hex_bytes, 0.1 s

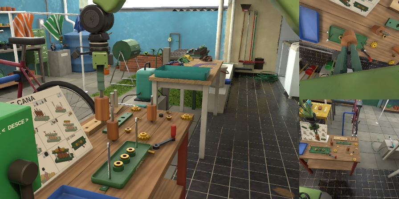R -170 236 889, 0 100 1, -23 -1 97, 11. Base. Camera 524, 0 29 96, 100 0 0

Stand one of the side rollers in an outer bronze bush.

77A73F8AF8047F9904FFA800800800
